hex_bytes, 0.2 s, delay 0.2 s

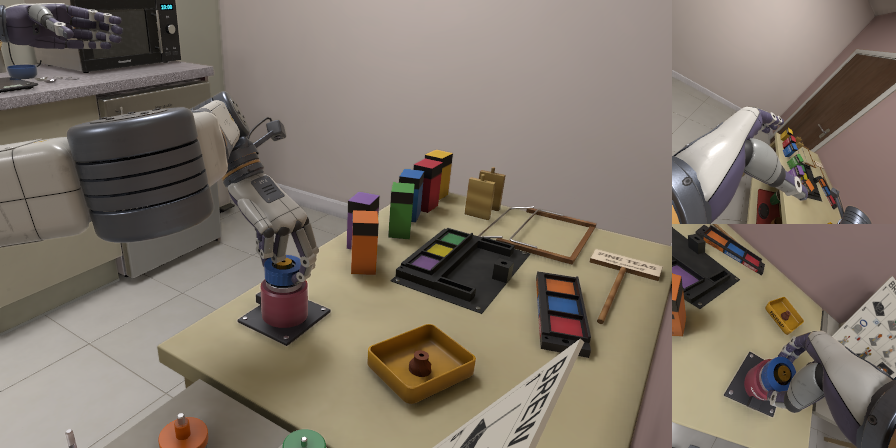R -68 381 678, 0 100 1, 80 0 -60, 49, tips 16 14 124, 24 78 125, 7 78 125, -10 42 56, -22 41 51. L -416 85 969, 93 17 -31, -32 6 -94, 96, tips 15 12 123, 21 -106 124, 4 -106 125, -13 -107 122, -28 -104 102. Camera 471, 1 42 91, 100 -2 0

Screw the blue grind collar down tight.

7FF7FD7FA80C80DB78A4C7F57A08147FE836810804833811800800800800800800800800800800800800000800800800800800800800800800800800800800800800
